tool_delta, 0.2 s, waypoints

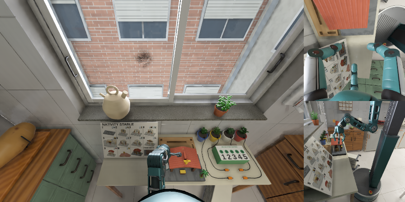R 57 751 274, 0 99 13, -55 11 -83, 74, tips 0 -45 152, 40 23 152, -39 23 152. Base. Head 25 43. Camera 949, 0 68 73, 100 0 0

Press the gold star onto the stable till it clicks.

R499501500500500500501t500501500i500500500m500500501
